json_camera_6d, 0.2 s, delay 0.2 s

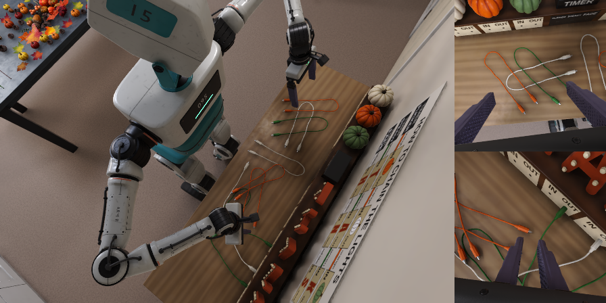R 74 280 993, 36 31 88, -1 94 -33, 25. L 291 -234 1014, 30 44 85, -54 81 -23, 128. Base. Camera 1123, -9 -32 -94
{"right": {"position": [0.074, 0.280, 0.993], "rotation": [0.934, -0.113, -0.340, -0.007, 0.944, -0.331], "gripper": 0.025}, "left": {"position": [0.291, -0.234, 1.014], "rotation": [0.788, 0.385, -0.480, -0.536, 0.812, -0.229], "gripper": 0.128}, "base": [0.000, 0.000, 0.000]}

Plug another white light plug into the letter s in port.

{"right": {"position": [0.073, 0.175, 1.029], "rotation": [0.837, -0.517, -0.182, 0.444, 0.834, -0.328], "gripper": 0.025}, "left": {"position": [0.292, -0.234, 1.014], "rotation": [0.788, 0.385, -0.481, -0.536, 0.812, -0.229], "gripper": 0.128}, "base": [0.000, 0.000, 0.000]}
